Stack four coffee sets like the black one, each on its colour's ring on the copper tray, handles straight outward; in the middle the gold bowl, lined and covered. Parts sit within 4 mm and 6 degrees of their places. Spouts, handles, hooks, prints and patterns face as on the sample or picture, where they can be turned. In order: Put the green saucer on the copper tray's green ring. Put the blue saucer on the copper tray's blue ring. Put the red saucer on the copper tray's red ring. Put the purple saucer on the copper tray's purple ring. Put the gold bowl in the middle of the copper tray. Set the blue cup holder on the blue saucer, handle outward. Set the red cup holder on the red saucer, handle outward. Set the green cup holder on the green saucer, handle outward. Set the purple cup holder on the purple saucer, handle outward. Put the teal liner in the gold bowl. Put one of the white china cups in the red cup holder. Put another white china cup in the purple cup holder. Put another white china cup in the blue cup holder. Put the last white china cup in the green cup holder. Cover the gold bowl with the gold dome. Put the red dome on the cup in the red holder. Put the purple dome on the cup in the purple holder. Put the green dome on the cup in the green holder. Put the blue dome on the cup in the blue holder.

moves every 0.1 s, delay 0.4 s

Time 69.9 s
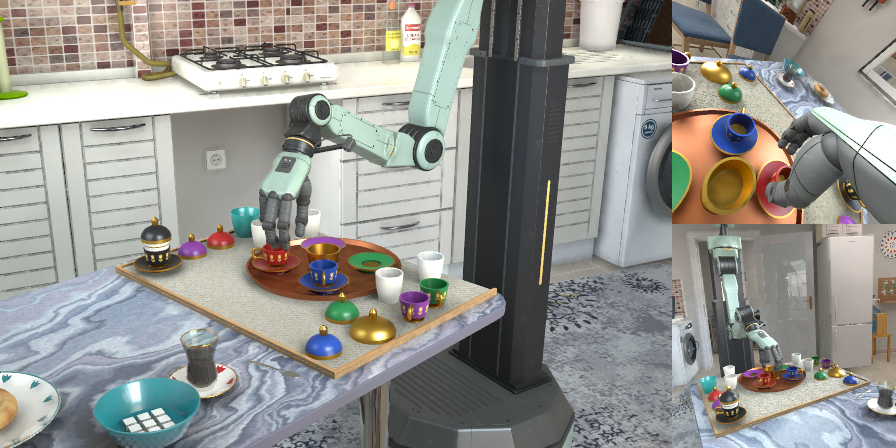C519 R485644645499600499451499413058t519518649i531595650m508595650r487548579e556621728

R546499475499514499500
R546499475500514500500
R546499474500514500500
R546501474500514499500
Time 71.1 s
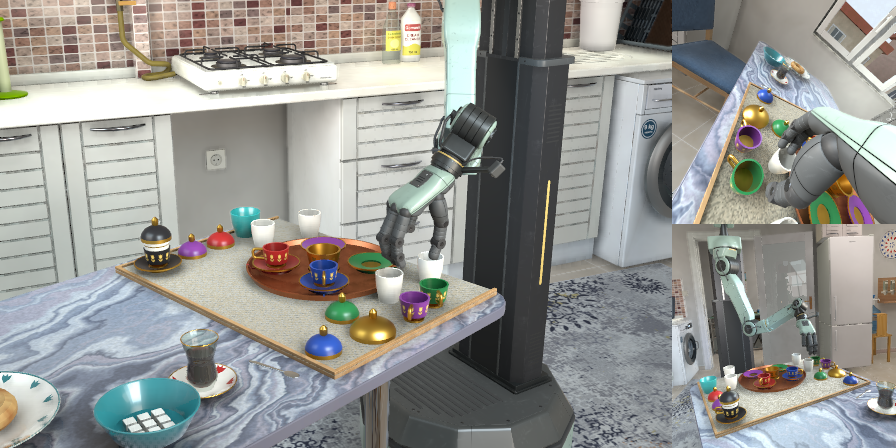C519 R545643613498600500408498462058t519518649i531595650m508595650r487548579e575617708

R500501500500500500500
hold
R500501500
R499503500
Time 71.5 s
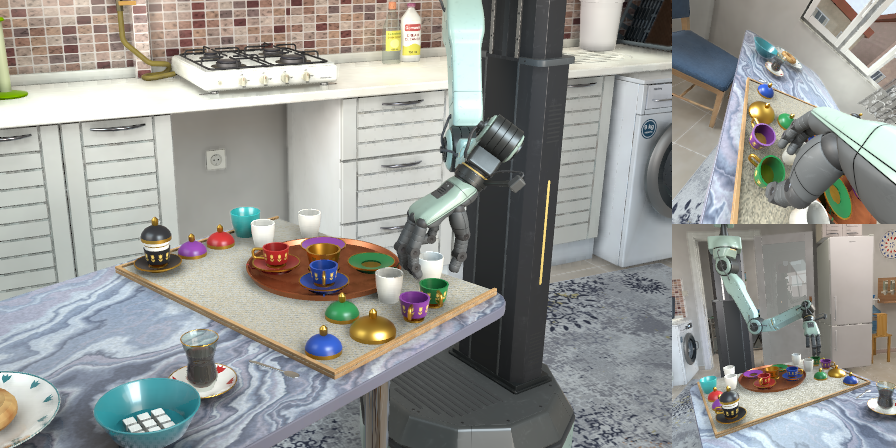C519 R549646610499600500404498472058t519518649i531595650m508595650r487548579e576616705

R500511500
R500518500
R500519500
R500517501t500502500i500498500m500497500
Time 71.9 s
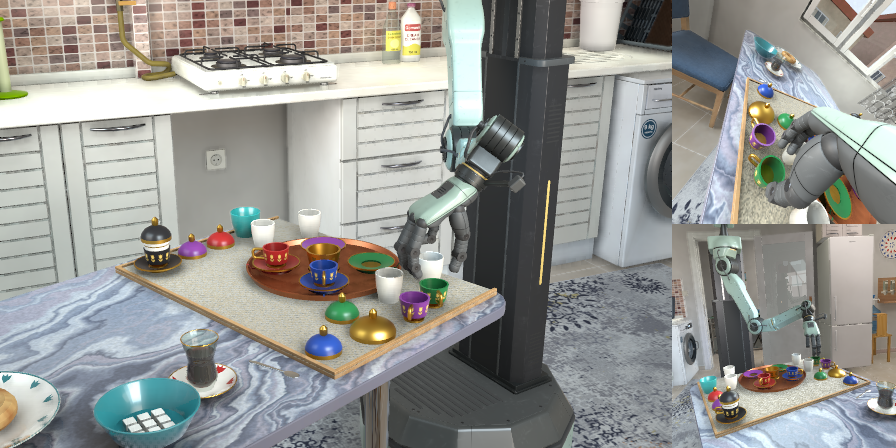C519 R549646610498600500404498472058t519518649i531595650m508595650r487548579e576616705

R500512500t500506500i500494500m500494500
R500506500t500509500i500491500m500491500
Rt500510500i500495500m500495500
Rt500498500i499500500m500494500
